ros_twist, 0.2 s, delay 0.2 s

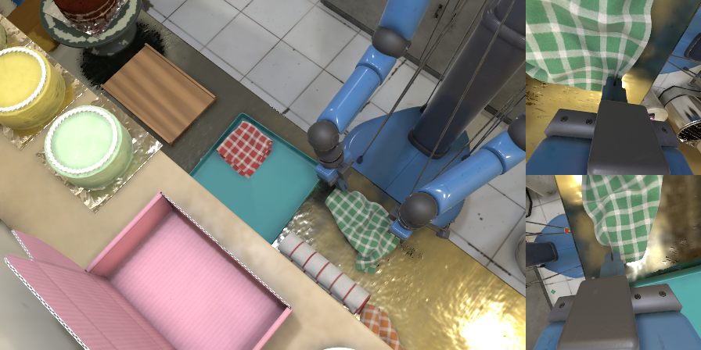R 476 -72 869, 1 41 -91, 100 -1 0, 2. L 459 121 834, 0 0 -100, -100 -9 0, 3. Base. Camera 864 76 2078, -20 -26 -94, -68 73 -5

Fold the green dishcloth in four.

right_twist: {linear: {x: -0.005, y: 0.004, z: 0.020}, angular: {x: -0.03, y: -0.03, z: 0.00}}
right_gripper: {position: 0.002}
left_twist: {linear: {x: 0.001, y: 0.010, z: 0.035}, angular: {x: -0.03, y: -0.04, z: -0.04}}
left_gripper: {position: 0.002}
cmd_vel: {linear: {x: 0.000, y: 0.000}, angular: {z: 0.00}}
